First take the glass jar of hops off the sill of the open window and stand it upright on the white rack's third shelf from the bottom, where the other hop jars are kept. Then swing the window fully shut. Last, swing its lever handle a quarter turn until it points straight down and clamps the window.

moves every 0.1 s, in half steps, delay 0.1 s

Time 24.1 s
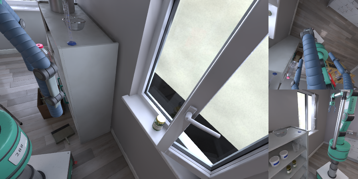C543 R461544285500600500519500402128e338481318

hold
R510516507499504496500
R527542519499512488500
R544566531498520481500
R555580539498524474500
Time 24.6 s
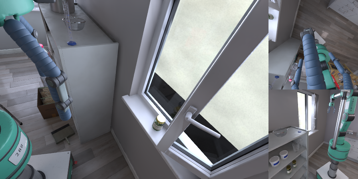C543 R465549288505600499514498401128e338481318

R560588542499524473500
R561590546502526470500
R565590548507526470500
R565588548508526468500
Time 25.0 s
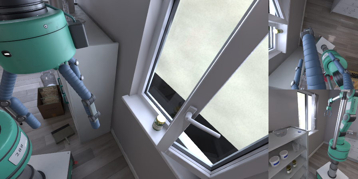C543 R479570298525597496493498400128e335483317

R565586548510524470500
R566588550512524470500
R566586553515522471500
R564584554518522471500
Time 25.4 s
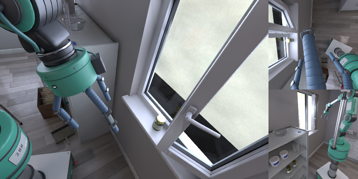C543 R491586307540592497477507403128e337484316

R564584554520522470500
R563584555521522471500
R561582556524520472500
R561582559526520472500
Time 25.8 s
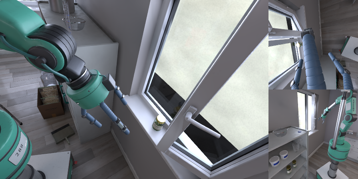C543 R506605319558581501464527411128e349486315

R557582557526518472500
R553576555526516475500
R547574555527516476500e583518512
R545574559530516477500e589522515
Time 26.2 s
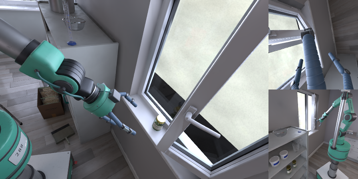C543 R517621330572570506459549423128e365490316

R543576565532514476500e595530518
R540578562533514477500
R539576558533512477500
R538574556536510478500
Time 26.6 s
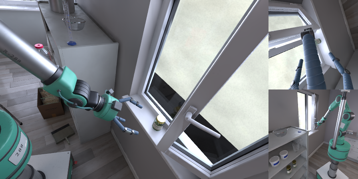C543 R525635341581558511460568438128e379494319

R537574558537510479500
R541574557535508480500
R544576557535506480500
R547578557538506481500
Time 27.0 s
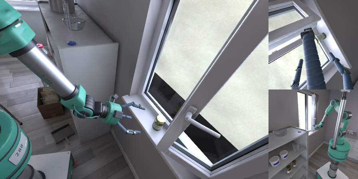C543 R533650352589542518467586460128e400507325

R554578557538504484500
R560574555536502485500
R561566549530502487500
R556556540524502489500
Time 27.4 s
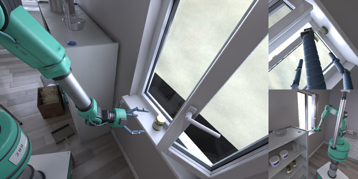C543 R546667365594526524477596487128e427530334

R543538530517500492500
R523518513
R507504502
hold
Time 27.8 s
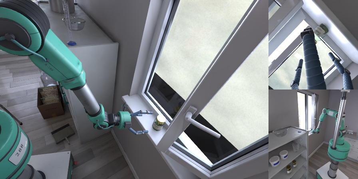C543 R552672368594521525480598494128e434539337

hold
R526514508
R553528517
R579542525
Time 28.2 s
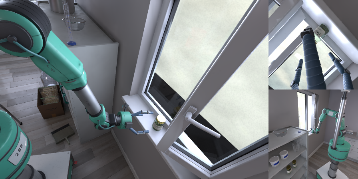C543 R557675370594521525480598494128e437542338

R585540525
R584532524
R581528523501500502500
R567516519
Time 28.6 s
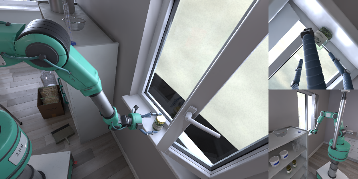C543 R574682375594521526480598494128e447553341

R552510515500500500460
R535502509500500500460
R518502504500500500460
hold
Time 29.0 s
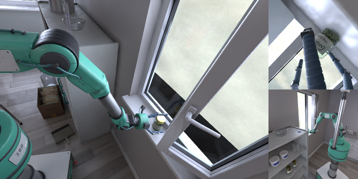C543 R582683377594521526480598495128e451557342

hold
R500500500500500500460
R500498500500500500460
R500498500500500500460
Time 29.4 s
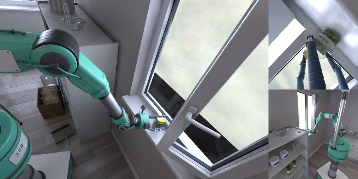C543 R582683377594521526480598495088e451557342

R500498500500500500460
R498498501500500500460
R500498500500500500460
R500498500500500500460
hold
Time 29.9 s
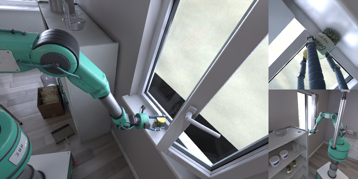C543 R583683377594521526480598495083e451557342

hold
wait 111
R490482497
R476468495
R455462494500498500500
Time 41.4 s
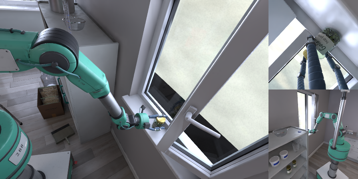C543 R581682377594521526480598495083e450556342

R436472496500494500500
R414486500500490500500
R396494506500486500500
R385506515500482500500
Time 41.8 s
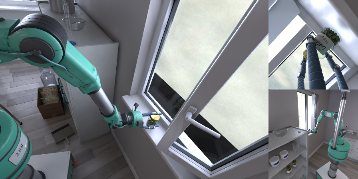C543 R567677377593521530480598493083e443548340

R385512521502478499500
R384518526502476499500
R385520531500474500500
R386524535500472500500
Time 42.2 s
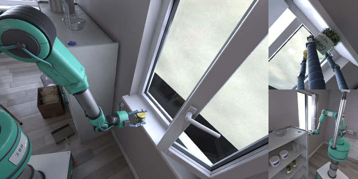C543 R543679381588521543481598491083e437544338

R387524537500470500500
R388526538500468500500
R388526541500468500500
R388528541502468499500
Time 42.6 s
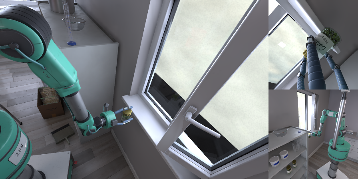C543 R520684389577521560483598487083e434544337

R386530542502468499500
R386530542500468500500
R386528542500468500500
R386528542500466500500
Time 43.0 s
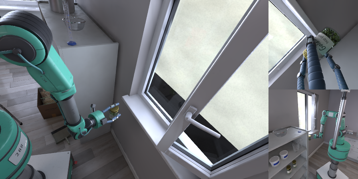C543 R494691398562521576487598483083e433548338

R386530542501466502500
R386530539501466502500
R386530539500466500500
R385528538500466500500
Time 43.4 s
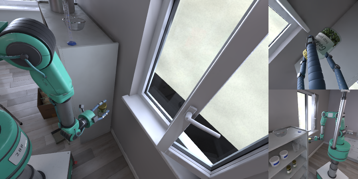C543 R472697407543521588491598481083e434553340

R382530537500466500500
R382530533500466500500
R382530530500466500500
R382528527500466500500
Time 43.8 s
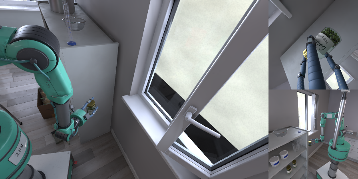C543 R448703414522521595496598479083e435559345

R380528524501466502500
R378526518501466502500
R379524513500466500500
R376524507500466500500
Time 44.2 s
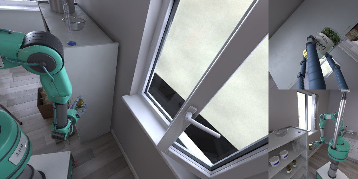C543 R427707418503521598499598479083e435564349

R377524504500466500500
R378522503500468500500
R380520504500470500500
R380520514500472500500
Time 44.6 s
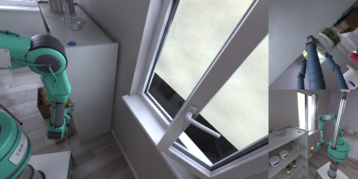C543 R399712419480521596505598480083e433571358

R386522529500474500500
R405524550498482501500
R420526564
R438526570500502500500
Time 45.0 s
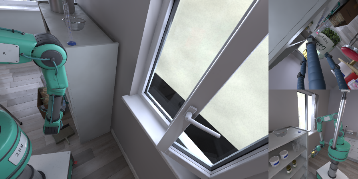C543 R381717426468521592507598480083e426575371

R451524571500510500500
R462524569500516500500
R468524567500520500500
R475524562500524500500
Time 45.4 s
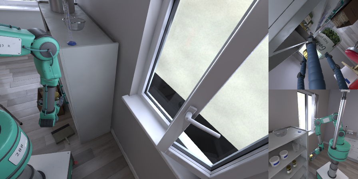C543 R371722443477521595505598480083e403582395

R479522559500526500500
R480522556500528500500
R481522555498528501500
R484518545498526501500
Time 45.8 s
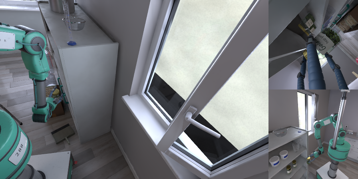C543 R367727455494520598501598480083e379587408

R491510525500516500500
Re465500491
hold
hold
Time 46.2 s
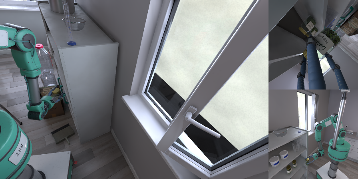C543 R366728458501520598500598480083e370588410

R498500501
hold
hold
hold
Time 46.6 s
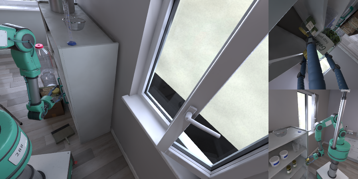C543 R366728458501520598500598480083e370588410

hold
hold
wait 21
R517500522500514500500
R536502543500530500500
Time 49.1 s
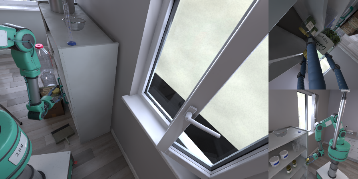C543 R366728458501520598500598480083e370588410

R547504557500538500500
R551506554498540501500
R556504553498542501500
R558506549498542501500
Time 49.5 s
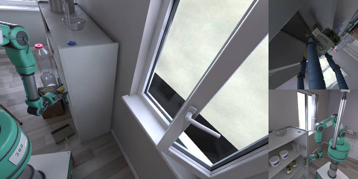C543 R375729468523520595495598480083e359588414

R563506545500542500500
R565508538500538500500
R557514532498532501500
R545520523498526501500
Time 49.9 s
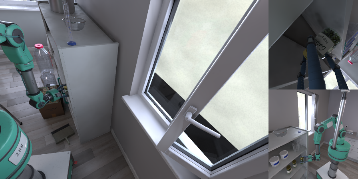C543 R389732479551520584489598483083e352589418

R531528514500518500500
R516530508500510500500
R507528502
R501522502500502500500
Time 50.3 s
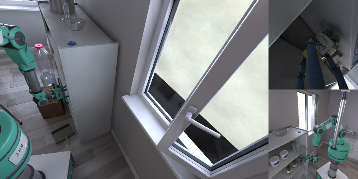C543 R395737481559520578487598484083e351594420

hold
hold
R502506499498500501500
hold
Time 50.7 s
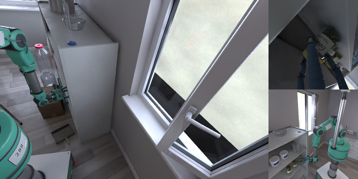C543 R395739482560520577488598484083e351596421

hold
hold
R502506499498500501526
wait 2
R502506499500500500500
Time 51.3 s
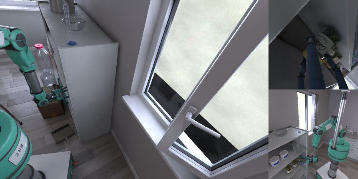C543 R395739482560521577487598484083e351596421

hold
hold
R499498498
hold
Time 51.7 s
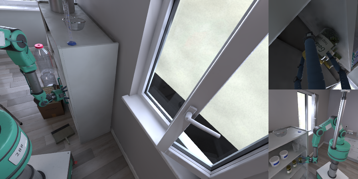C543 R395740482560521577487598484109e351597421

R498498497
R485496484500492500500
R467492467500482500500
R451488449500472500500
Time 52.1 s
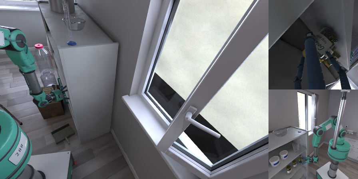C543 R393739480557521579488598483109e351596420

R442482444500466500500
R441480439500462500500
R444476440502460499500
R449476443502458499500
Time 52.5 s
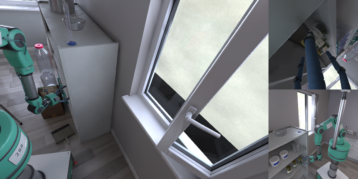C543 R381736468537521590492598480109e353593416

R449474446501458502500
R453472448501458502500
R457472450503458500500
R473480468503470500500
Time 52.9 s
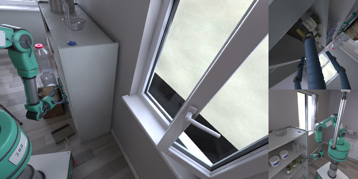C543 R371730457511522597498598479109e366590411

R489492486
hold
hold
hold
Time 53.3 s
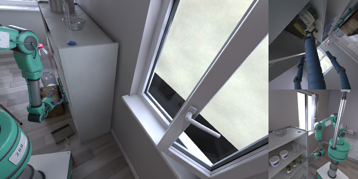C543 R369729454501521598499598479109e374589408

hold
R490478490500484497500
R479456476502468496500
R484440462504460495500
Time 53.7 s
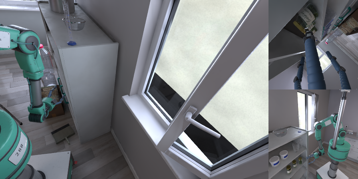C543 R367726453495520598502598480109e377588407

R491440452504460495500
R505438441505464494500
R518440431505470494500
R530442427505476494500
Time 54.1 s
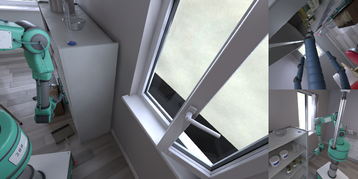C543 R367714442472519594511598484109e397576395

R540446427506482495500
R548448425506488495500
R554454426506492495500
R560454426505496494500
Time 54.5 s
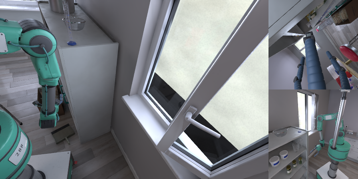C543 R375703427463517591517598489109e416566375

R566458429505500494500
R568458430505502494500e537458388
R572458430505504494500
R578454427504506492500
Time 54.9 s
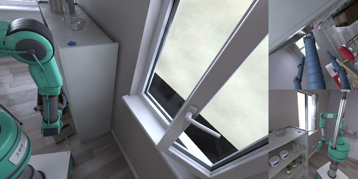C543 R388695412464516592521597492109e427557353

R585454430505508491500
R589452432505508491500
R588452435505508491500
R590450441506510488500
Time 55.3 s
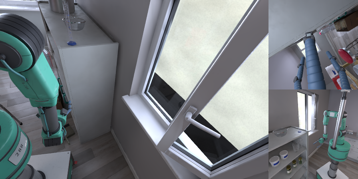C543 R405685398471515594527596493109e430548331

R593450444505512486500
R594448445505512486500e477454437
R597446446505512486500e471458446
R595448447505512486500
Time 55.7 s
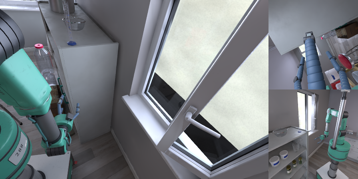C543 R427674384481514597537593494109e426536313

R597448448505514486500
R597448448503514488500
R595448447502514486500
R595448447503514485500
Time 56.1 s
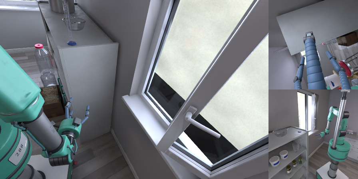C543 R446663373491514599545589492109e422529305

R595448447505514486500
R594450445503514488500
R591450445503512488500
R592450442503512488500
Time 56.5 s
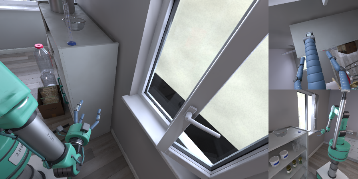C543 R466652362502512599552585489109e419525299

R592452442503512488500
R590450441503514488500
R590450441500514487500
R590452441500514487500
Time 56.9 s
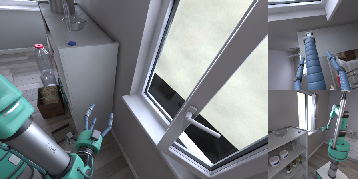C543 R482644351510510599558581486109e419523295

R590452441501512489500
R589452439501512489500
R591452438501514489500
R588452437500514487500
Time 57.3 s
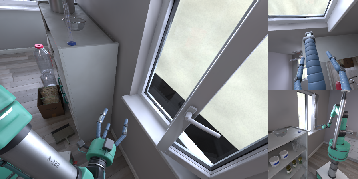C543 R501634338518509598563575481109e420522291

R589452439500514487500
R591452438500514487500
R589452439500514487500
R588452437500514487500
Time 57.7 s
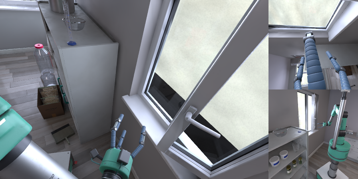C543 R520624325527507596568570476109e422522286

R590452436500514487500
R588452437499514488500
R591452438499516488500
R589452439499516488500
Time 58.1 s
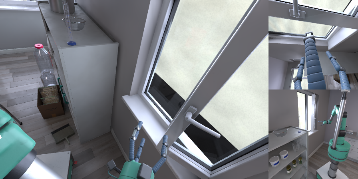C543 R538614312536505593571564469109e425523282

R590452436499516488500
R591452438499516488500
R589452439499516488500
R586452441497516487500
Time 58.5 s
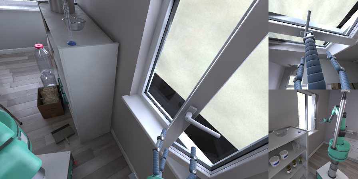C543 R557604299545503589573557462109e430525277

R579454445497514487500
R567464453497514490500
R547476469500510493500
R520488487500506497500
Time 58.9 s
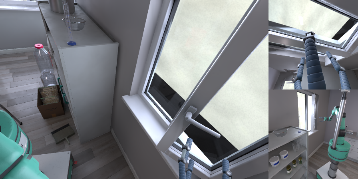C543 R573595287553500585573550454109e435529273

hold
hold
R501500502
hold
